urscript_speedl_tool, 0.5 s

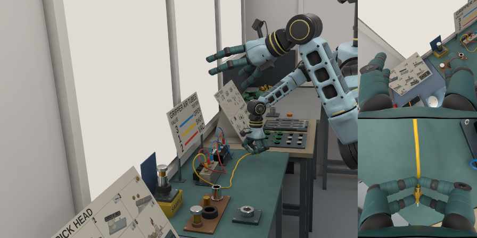R 303 691 1735, -6 99 -10, -57 4 82, 0, tips 19 -6 110, 19 8 110, -19 10 108, -19 -10 108. L 119 178 1042, -73 48 50, 68 41 61, 112, tips 19 66 131, 19 -66 131, -19 -66 131, -19 66 131. Base. Camera 737, -2 27 96, 100 7 0

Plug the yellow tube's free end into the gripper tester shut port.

speedl(in_tool([0.047, 0.071, -0.031, 0.07, 0.53, 0.46]), a=5) # right
rq_move(255) # right
set_thumb([0.000, 0.002, -0.002]) # right
set_index([0.000, -0.004, -0.003]) # right
set_middle([0.000, -0.005, -0.003]) # right
set_ring([0.000, 0.005, -0.003]) # right
speedl(in_tool([0.000, 0.000, 0.000, 0.00, 0.00, 0.00]), a=5) # left
rq_move(0) # left
set_thumb([0.000, 0.000, 0.000]) # left
set_index([0.000, 0.000, 0.000]) # left
set_middle([0.000, 0.000, 0.000]) # left
set_ring([0.000, 0.000, 0.000]) # left
set_base([0.000, 0.000, 0.000])
